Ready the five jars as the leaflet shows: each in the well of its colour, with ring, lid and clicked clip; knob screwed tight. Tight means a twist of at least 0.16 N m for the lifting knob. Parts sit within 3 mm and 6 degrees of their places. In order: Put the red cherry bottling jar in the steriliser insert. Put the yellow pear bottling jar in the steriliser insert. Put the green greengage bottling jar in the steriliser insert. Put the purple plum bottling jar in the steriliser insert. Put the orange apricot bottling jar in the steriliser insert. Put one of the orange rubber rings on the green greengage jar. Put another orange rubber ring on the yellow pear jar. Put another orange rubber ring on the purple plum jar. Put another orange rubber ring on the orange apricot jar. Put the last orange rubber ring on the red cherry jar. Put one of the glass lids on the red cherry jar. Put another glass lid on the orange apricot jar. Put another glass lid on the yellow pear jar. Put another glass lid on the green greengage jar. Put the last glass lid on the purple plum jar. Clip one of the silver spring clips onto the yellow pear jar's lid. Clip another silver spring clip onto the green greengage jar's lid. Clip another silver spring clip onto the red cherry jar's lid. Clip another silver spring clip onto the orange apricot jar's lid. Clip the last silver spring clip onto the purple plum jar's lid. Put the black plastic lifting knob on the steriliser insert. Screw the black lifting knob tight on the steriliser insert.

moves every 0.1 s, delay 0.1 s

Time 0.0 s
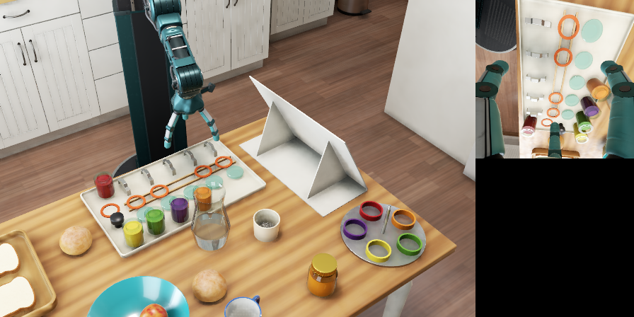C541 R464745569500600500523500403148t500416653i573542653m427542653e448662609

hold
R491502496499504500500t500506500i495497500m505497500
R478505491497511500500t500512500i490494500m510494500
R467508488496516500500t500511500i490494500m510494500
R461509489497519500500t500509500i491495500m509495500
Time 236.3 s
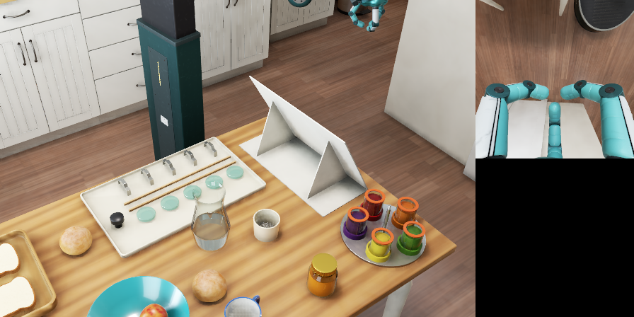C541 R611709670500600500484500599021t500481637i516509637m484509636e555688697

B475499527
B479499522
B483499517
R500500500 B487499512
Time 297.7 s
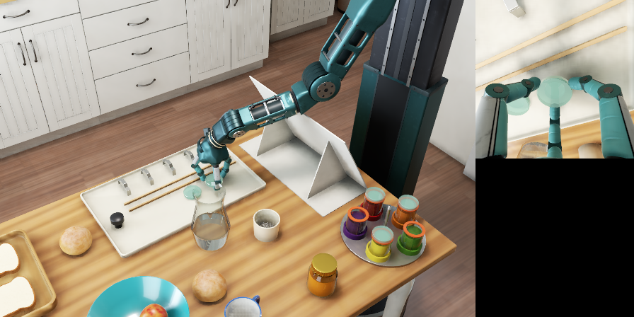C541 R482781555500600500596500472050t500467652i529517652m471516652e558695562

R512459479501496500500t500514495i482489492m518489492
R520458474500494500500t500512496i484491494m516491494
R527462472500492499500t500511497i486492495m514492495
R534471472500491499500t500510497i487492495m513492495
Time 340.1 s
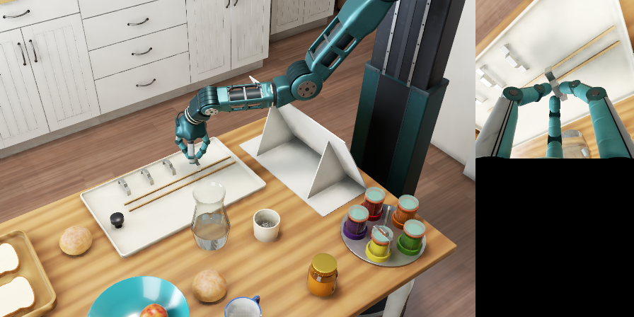C541 R466763564500600500587500451015t500486651i515509652m487508651e546696564

R501477500m505499498e500479500
R500478500m505499498e500478500
R500479500m505499498e500478500
R500479500m505499498e500478500
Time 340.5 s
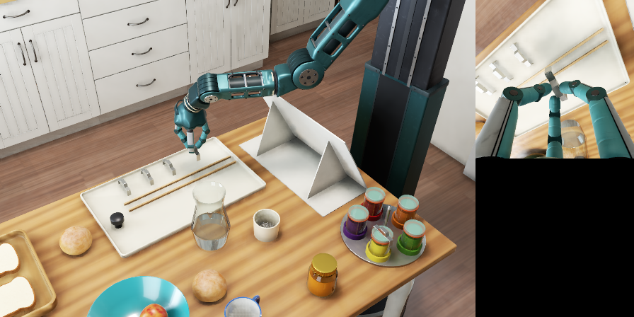C541 R466754564500600500587500451015t500486651i515509652m487508651e546687564

R500483500m505499498e499478500
R500490500m505499498e499483500
Rm505499498
Rm505499498
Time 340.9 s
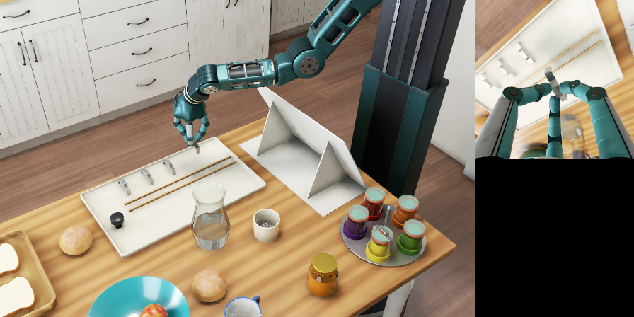C541 R466747564500600500587500451015t500486651i515509652m487508651e546678564

Rm505499498
Rm505499498
Rt500502500m505499498
Rm505499498 B495500506
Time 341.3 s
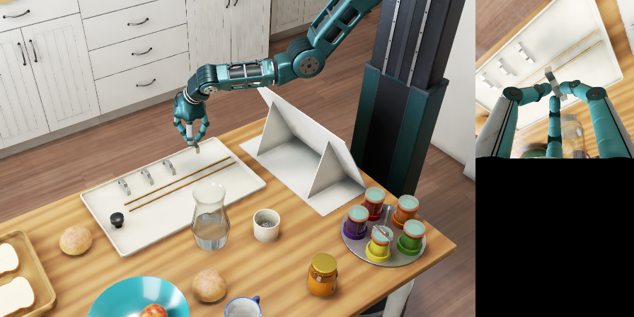C541 R466748564500600500587500451015t500486651i515509652m487508651e546678564

Rm505499498 B482500519
R501499500m505499498 B466499537
R504497501m505500498 B454498550
Rm505500498 B449497556
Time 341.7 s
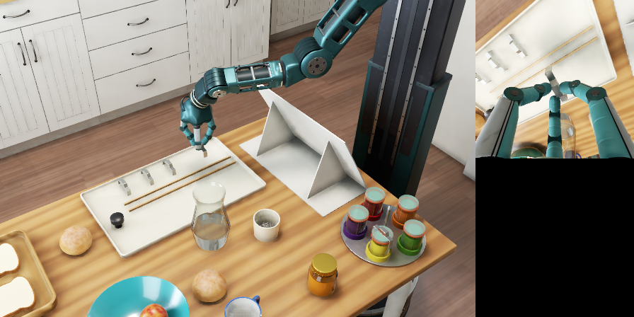C541 R474748559500600500591500458015t500485652i515509652m487508651e552678565

Rm505500498 B452498552
Rm505500498 B461498541
Rm505500498 B476499525
Rm505500498
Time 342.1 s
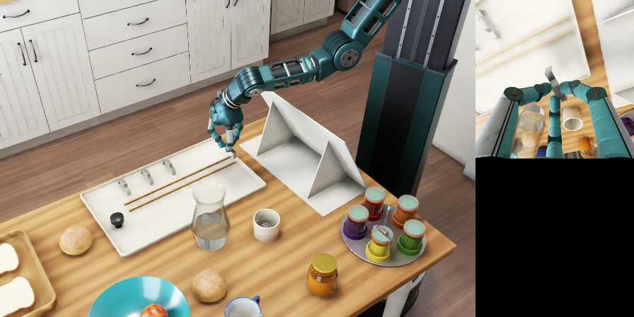C541 R494747555499600499596501471015t500485652i515509652m487508651e570678571

R495503497m505500498
R497502498m505500499
Rm505500499
Rm505500498
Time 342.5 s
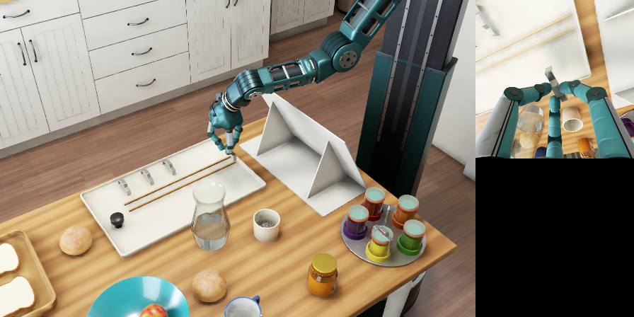C541 R493748554500600500596500471015t500485652i515509652m487508652e571678572

Rm505500498
Rm505500498
Rm505500498
Rm505500498
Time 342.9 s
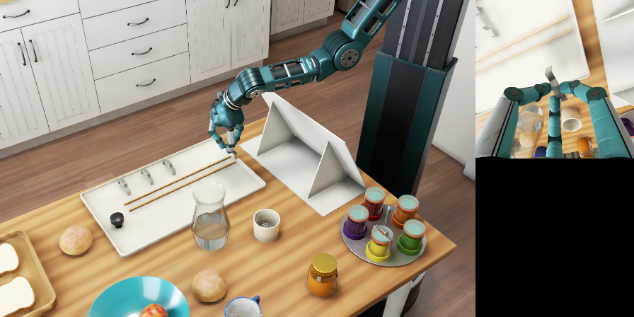C541 R493747555500600500596500471015t500485652i515509652m487508652e571678572

Rm505500498
R502499500m505500498
R509499494m505500498
R518500486m505500498
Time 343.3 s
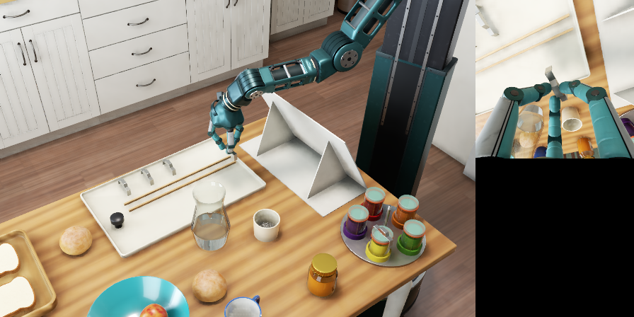C541 R493747555500600500596500471015t500485652i515509652m487508652e571678572

R529501477500501500500m505500499
R537501471m505501499
R542501468500501500500m505501498
R543500467m505500498
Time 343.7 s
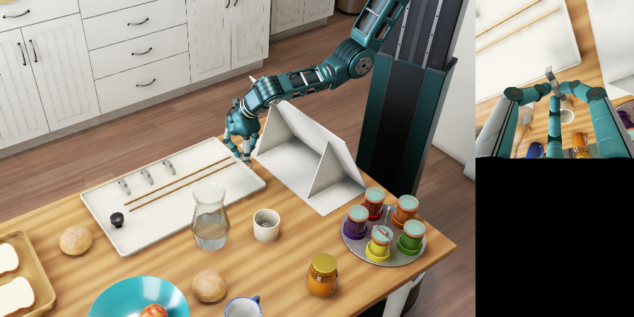C541 R507748545499600500596501470015t500485652i515509652m487508652e580682571

R542500467500501499500m505500498
R542500467500501499500m505501498
R541500466500501499500m505501498
R542500466500501499500m505501498
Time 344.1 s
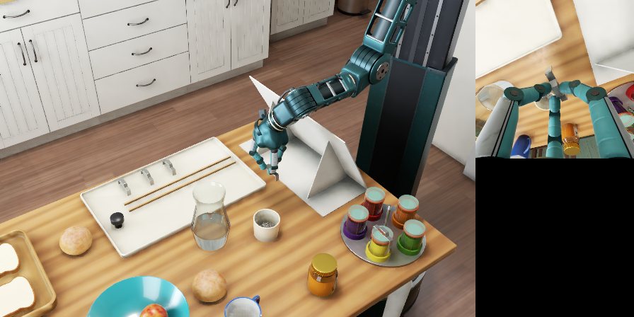C541 R523747533499600500595501469015t500485652i515509652m487508652e591686569

R542500466m505501499
R542500467500501499500m505501499
R541499466m505500499
R541499466m505500498
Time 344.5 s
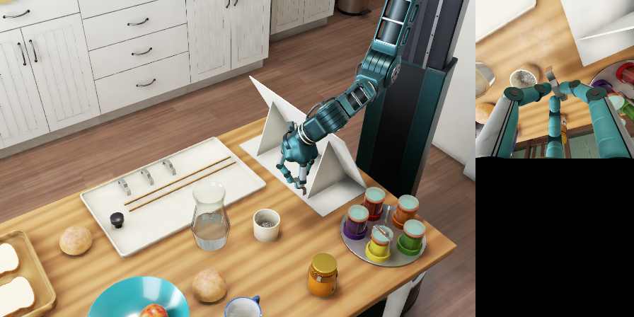C541 R543747517499600500595501467015t500486652i515509652m486508652e598687565

R542499466m505500498
R542498467500501499500m505500498
R543498468m505501498
R545499471500501500500m505501498
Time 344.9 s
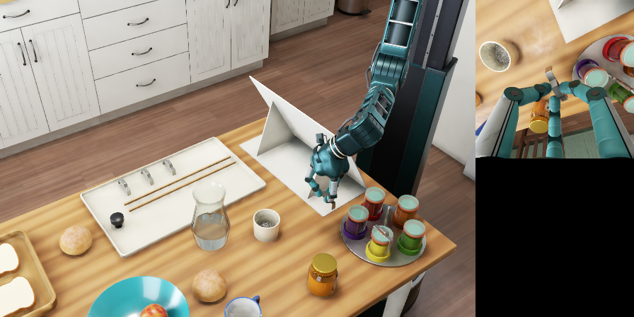C541 R559747504500600500594501467015t500486652i515509652m487508652e603686559

R547499476500502500500m505501498
R550500482500503499500m505501499
R552501487499504499500m505501499
R552502490499504499500m505500499
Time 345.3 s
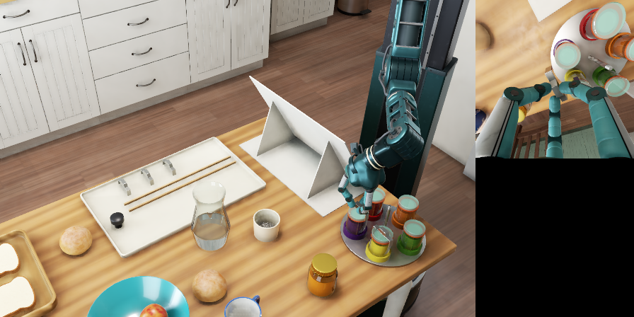C541 R583747494499600500593501463015t500486652i515509652m486508652e609684553

R553504492500504499500m505500498
R553506493500504499500m505500498
R551509496500504499500m505500498
R548512500500503499500m505501498
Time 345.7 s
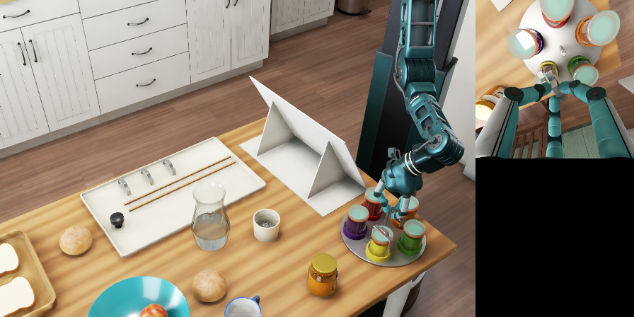C541 R605749491499600499591500458015t500486652i515509652m487508652e617682550

R537513502501503499500m505501498
R524512501m505501498
R512508501500501499500m505501499
Rm505501499
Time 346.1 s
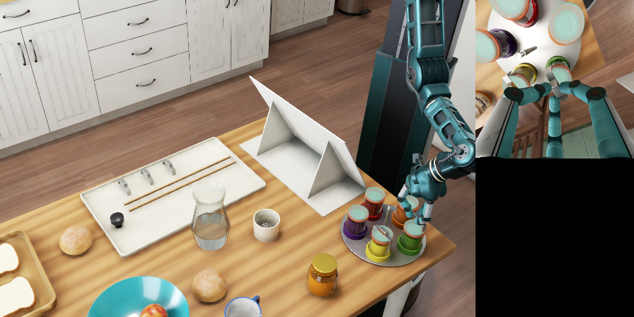C541 R619754492499600500589501455015t500486652i515509652m487508652e623681547

Rm505500499
R500500500m505500498
Rm505500498
R500502499500498500500m505500498
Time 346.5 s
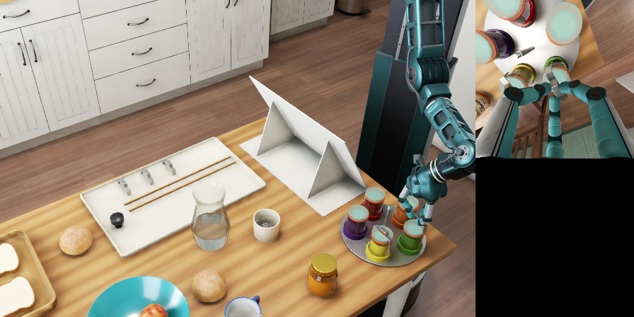C541 R620755492500600500589500454015t500486652i515509652m487508652e623681547

R500505498500496500500m505501498
R500511499500495500500m505501498
R500516499m505501498
R500516500m505501498
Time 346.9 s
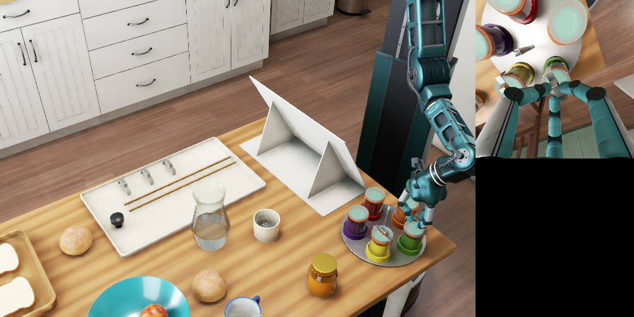C541 R620758491500600500591500459015t500486652i515509652m487508652e624680546

R500513500500499500500m505501499
R500507500m505501499
Ri492496496m505501499
R500503501m505501499
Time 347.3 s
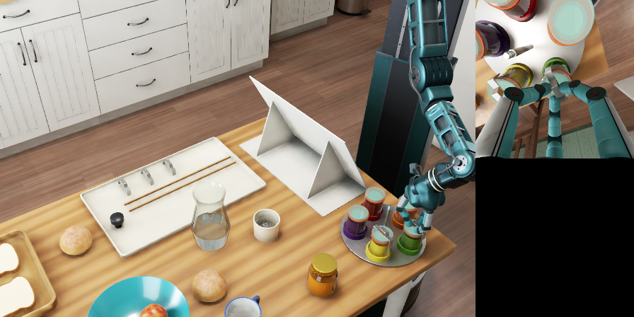C541 R620762491500600500592500460014t500486652i515508652m487508651e624679544

Rm505501499
Ri493496497m504501499
R500502501t500501499i494497497m502501499
R500500501t500500499i495498499m502501500
R500499501i496498499m501501500
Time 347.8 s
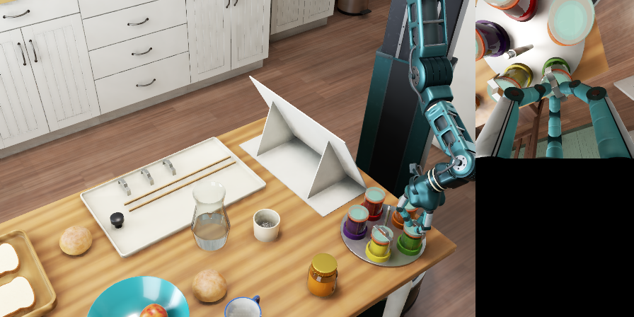C541 R620762491500600500592500460014t500486652i515509652m487508651e624679544

R500498501i496498499m501501500
R500497501t500500501m501501500
R500495500m501501500
R500494500i497498498m501501500
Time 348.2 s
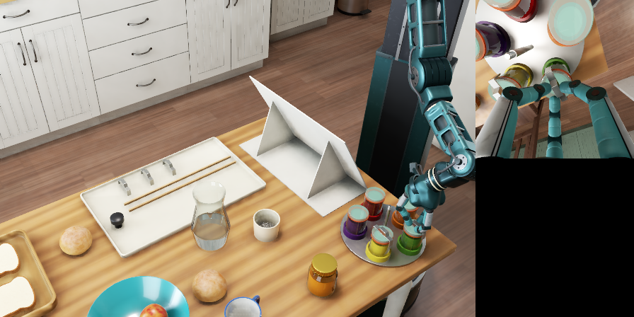C541 R620761491500600500592500460016t500485652i515509653m486508652e624679545

R500495500m501501500
R500497500t500502499i497499499m502499499
hold
Ri500500501m501499500
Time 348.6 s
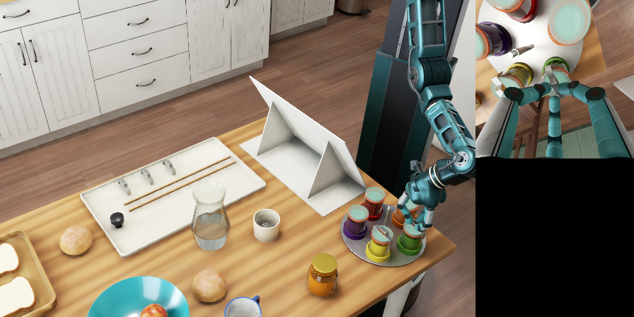C541 R620759491500600500592500460014t500485652i513507651m486508652e624680545

Rt500499500i502501501m499501501
Rt500501500i501500500m500500501
R500499501t500499500i502501500m499501500
Rt500495500i504502500m496502500
R500499500t500491500i507504501m493504500
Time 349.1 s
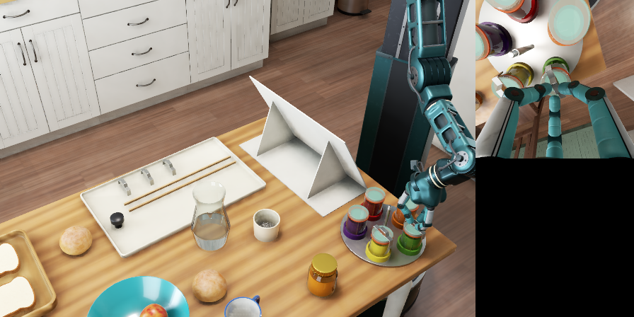C541 R620759491500600500592500460014t500486652i514508651m487508652e624680546

R499497500t500492501
R494490501
R486483504
R473478508500499500500
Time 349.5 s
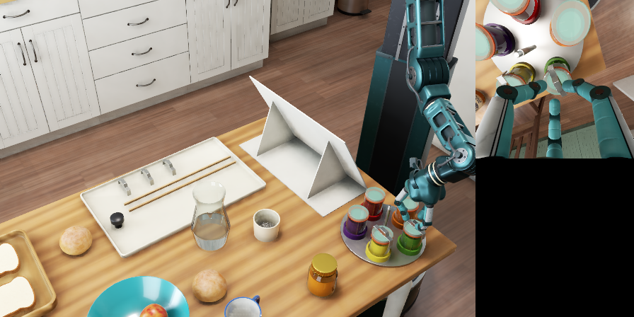C541 R618756492500600500592500460029t500477653i520511652m480511652e623681547

R461477512
R454477513500498500500
R452478513
R452479514500498501500
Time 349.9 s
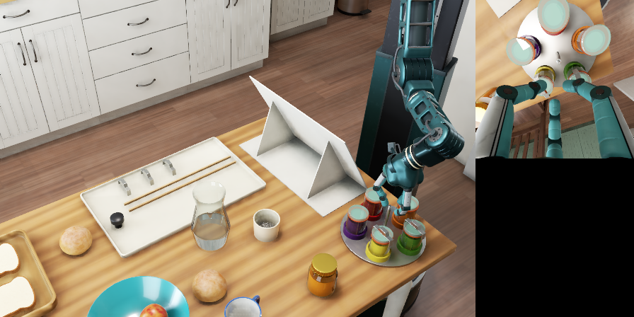C541 R602746496501600500592499462030t500477653i520512652m480512652e617685555

R453479514
R453480514500498501500
R452481515
R451484518500498500500
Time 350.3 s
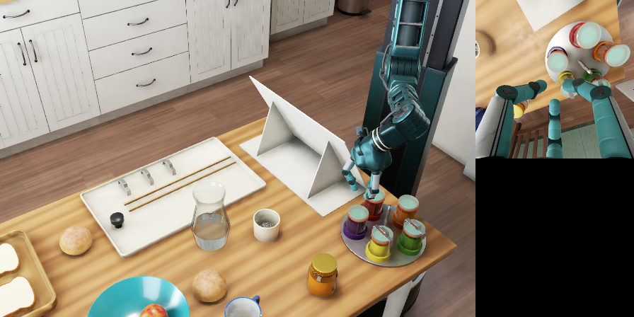C541 R584738501500600499593500464030t500477653i520512652m480512652e611687560

R451488519500498500500
R451491521501498501500
R452491522501498501500
R452492523500498501500
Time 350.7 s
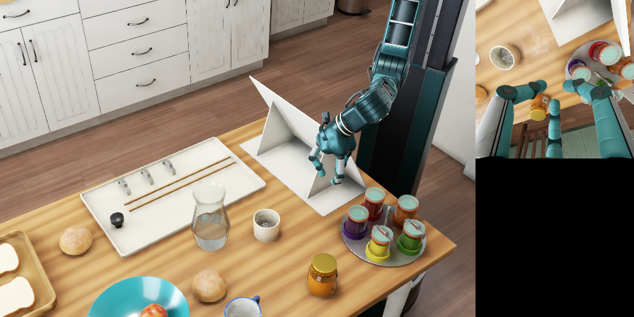C541 R560732510501600500594500467030t500477653i520512652m480512652e604687563

R453493524500498501500
R453493525500498501500
R453493526500498501500
R454493527500498500500
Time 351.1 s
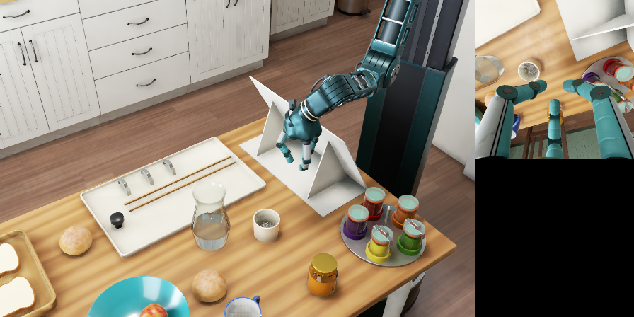C541 R542729519500600500595500470030t500477653i520512652m480512652e597687565

R454493526500498500500
R454493526500498501500
R453493526500498501500
R453494527500498501500
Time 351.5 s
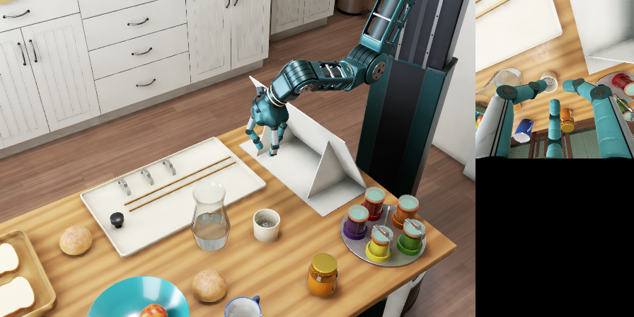C541 R519726531501600500596499473030t500477653i520512652m480512652e588684566

R453494527500498501500
R454493527500498501500
R454493526500498501500
R454494526500498501500
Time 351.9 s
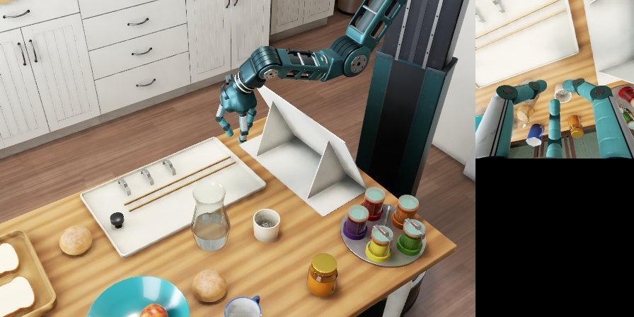C541 R499723542501600500597499476030t500477653i520512652m480512652e575679567

R454494526500498501500
R455493526500498501500
R457493525500498501500
R465495520
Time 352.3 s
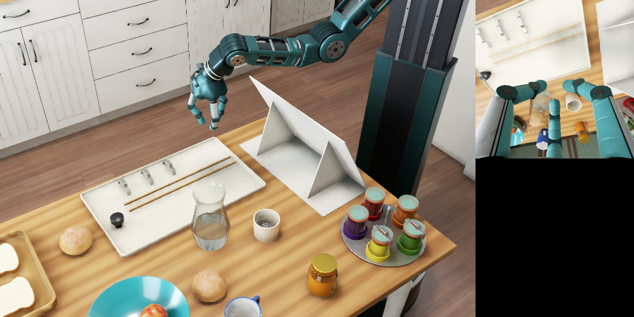C541 R482721551500600500598500479030t500477653i520512652m480512652e561669569

R475496514500499501500
R487498507
hold
hold
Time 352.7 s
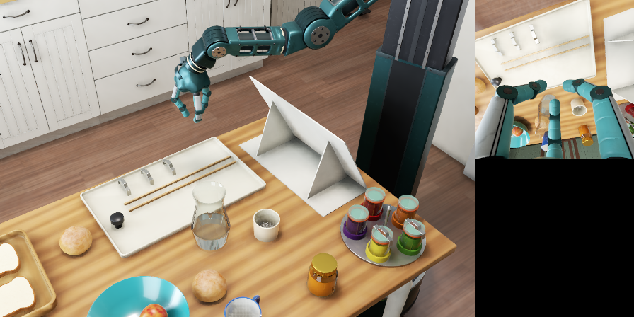C541 R470720558500600500598500480030t500477653i520512652m480512652e551660571

hold
R500500500 B501500499
B508500491
B522500476
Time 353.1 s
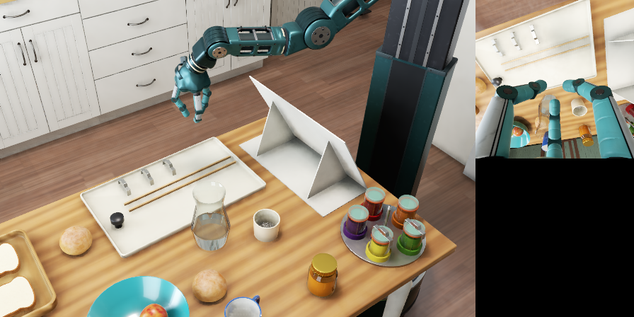C541 R470720558500600500598500480030t500477653i520512652m480512652e551661571

R498501500 B538499463
B549499456
B552499453
R497503497 B546499456
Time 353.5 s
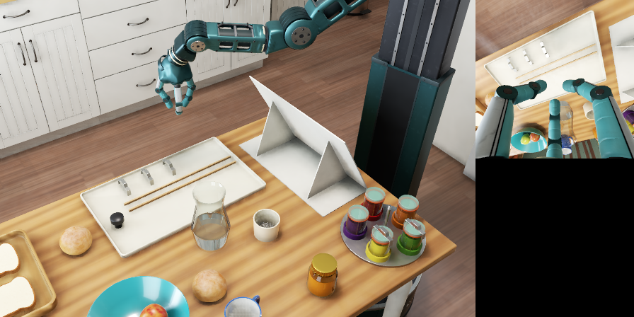C541 R454719567499600500594501467030t500477653i520512652m480512652e539661570

B534500467
B518501484
R506495504
hold
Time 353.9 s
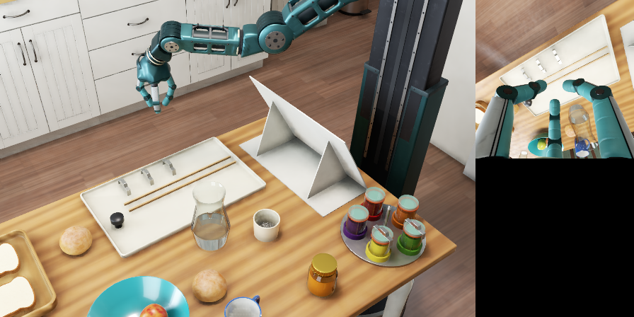C541 R442721571500600500591500460030t500477653i520512652m480512652e526660567

hold
hold
hold
hold
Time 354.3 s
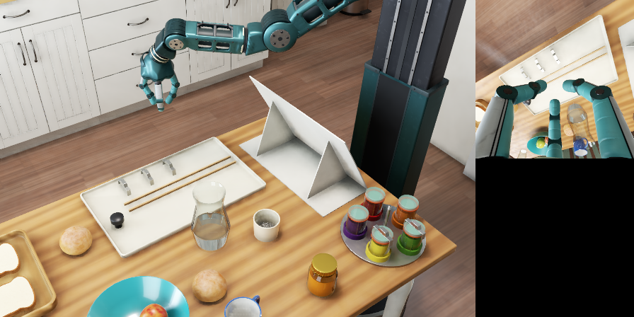C541 R444719571499600500592501460030t500477653i520512652m480512652e526660567

hold
hold
hold
hold
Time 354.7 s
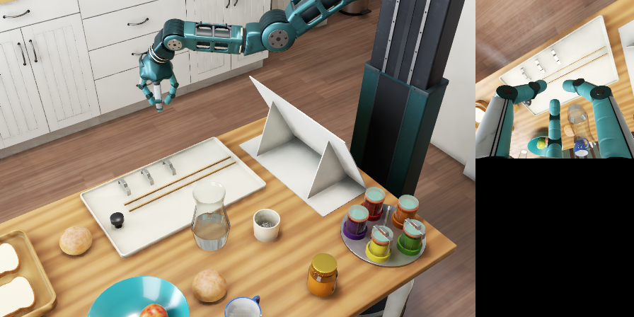C541 R444720572500600500591500459030t500477653i520512652m480512652e526660567

R499501499 B500500500
R499505500e500504500
R500510500e500509500
R501514500e500515500
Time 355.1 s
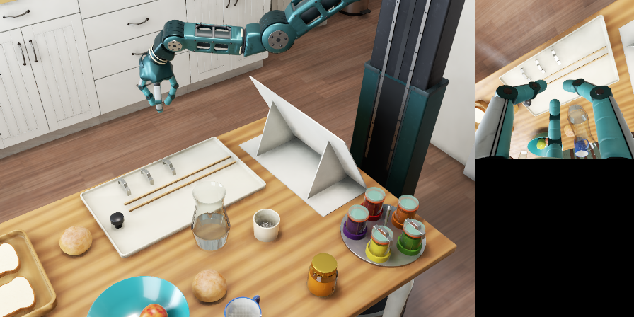C541 R444721572500600500591500459030t500477653i520512652m480512652e526661567

R501519500e500519500
R500524500e500521500
R499526500e499521500
R499524500e500521500
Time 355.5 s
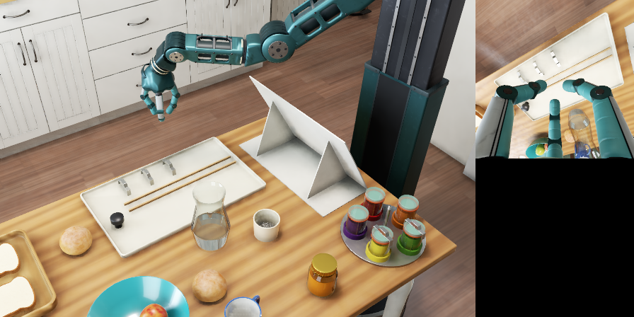C541 R444730572500600500591500459030t500477653i520512652m480512652e526668567

R500522500e500521500
R500519500e500521500
R501519500e500522500
R500521500e500521500
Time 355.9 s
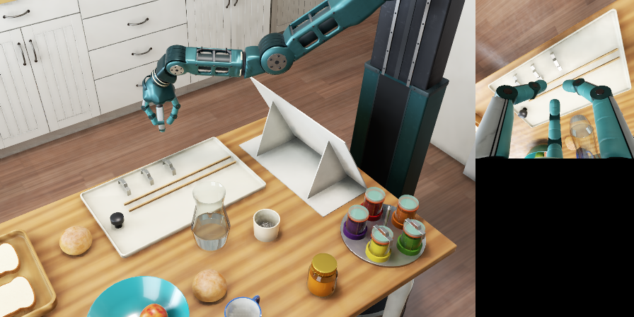C541 R444739572500600500591500459030t500477653i520512652m480512652e526677567

R500523500e500521500
R500520500e500521500
R500520500e500521500
R500521500e500521500
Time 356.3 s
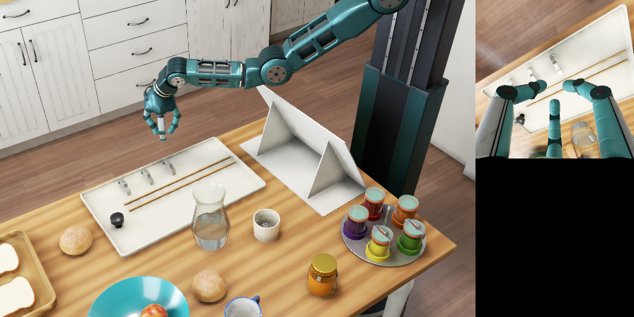C541 R444748572500600500591500459030t500477653i520512652m480512652e526686567

R500521500e500521500
R500521500e500521500
R500520499e500521500
R500520500e500521500
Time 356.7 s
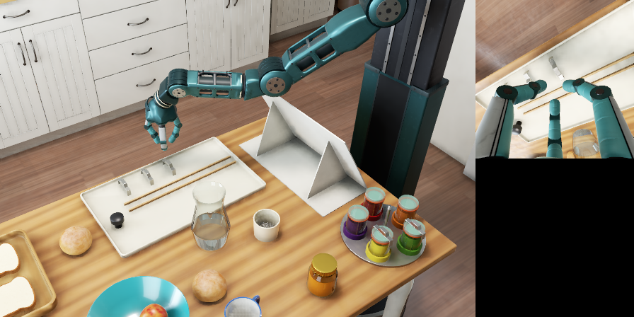C541 R444756572500600500591500459030t500477653i520512652m480512652e526695567

R500520500e500521500
R501520500e500521500
R500517500e500521500
R500512500e500519500
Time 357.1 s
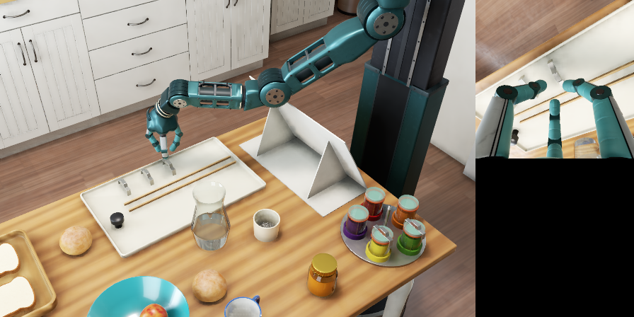C541 R444766572500600500591500459030t500477653i520512652m480512652e526704567

R500506500
hold
hold
hold
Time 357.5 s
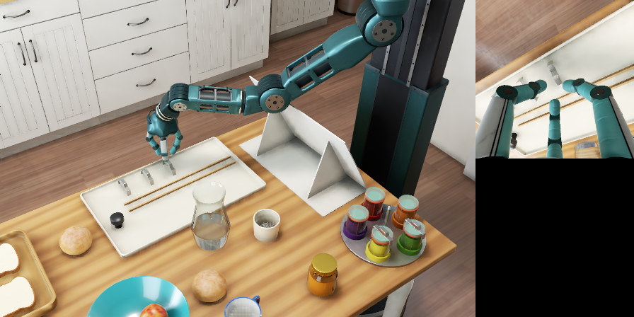C541 R444768572500600500591500459030t500477653i520512652m480512652e526709567

hold
R500510500500501500500
R500519501500502500500
R500521501
R500518501
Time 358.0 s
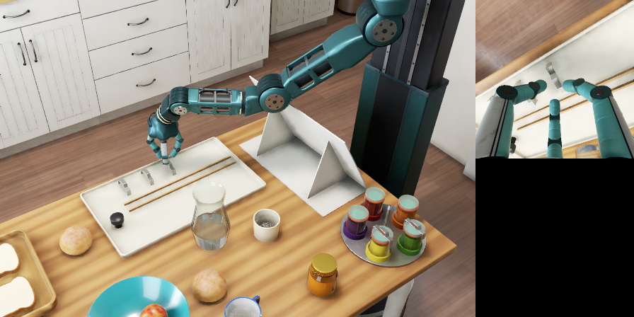C541 R444771572500600500591500459030t500477653i520512652m480512652e526709567

R500511500
hold
hold
hold
